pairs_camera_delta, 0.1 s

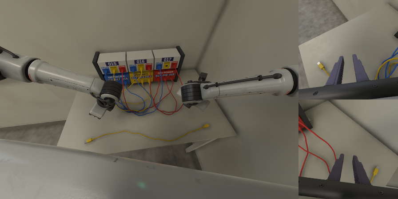R 247 10 556, 43 11 90, 71 57 -41, 27. L -277 62 528, -58 35 74, 25 -78 57, 27. Base. Camera 579, 0 -59 -81

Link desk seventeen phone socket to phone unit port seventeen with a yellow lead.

R: position x=+22 y=+30 z=-1 rotation rx=+0.5 ry=+4.7 rz=+4.6 | L: position x=-10 y=+30 z=-5 rotation rx=+0.1 ry=-5.5 rz=-7.2 | base forward=+0 left=+0 turn_left=+0.0
